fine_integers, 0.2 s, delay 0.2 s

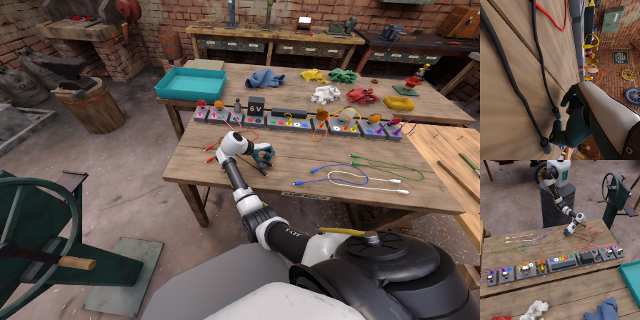R 458 -348 812, -59 -40 -70, 56 -83 0, 17, tips 17 23 107, 17 67 108, 6 44 75, -10 40 66, -22 39 59. Base. Camera 100 -34 1390, 57 -27 -78, -39 -92 3
45820,-34829,81210,25887,7954,-10777,1727,1661,2319,10672,1714,6733,10800,615,4359,7455,-1004,4006,6627,-2171,3935,5906,0,0,0

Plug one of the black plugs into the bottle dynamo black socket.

45515,-35018,80081,25869,7968,-10781,661,1739,3270,10382,1859,5697,10388,617,4353,7213,-1004,4007,6391,-2141,3924,5842,-1,8,1
